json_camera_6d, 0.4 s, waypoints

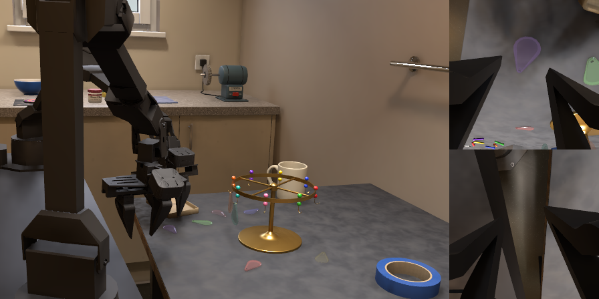R -154 152 899, -10 97 21, 85 -3 52, 38. L -123 143 1093, 12 99 -4, 84 -8 54, 42. Camera 436, 5 -97 -23
{"right": {"position": [-0.154, 0.152, 0.899], "rotation": [-0.515, -0.235, 0.824, 0.851, -0.027, 0.525], "gripper": 0.038}, "left": {"position": [-0.123, 0.143, 1.093], "rotation": [-0.528, 0.097, 0.844, 0.841, -0.083, 0.535], "gripper": 0.042}}

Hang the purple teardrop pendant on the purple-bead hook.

{"right": {"position": [-0.154, 0.153, 0.898], "rotation": [-0.516, -0.235, 0.824, 0.850, -0.027, 0.525], "gripper": 0.038}, "left": {"position": [-0.125, 0.166, 1.098], "rotation": [-0.508, 0.099, 0.856, 0.852, -0.085, 0.516], "gripper": 0.042}}
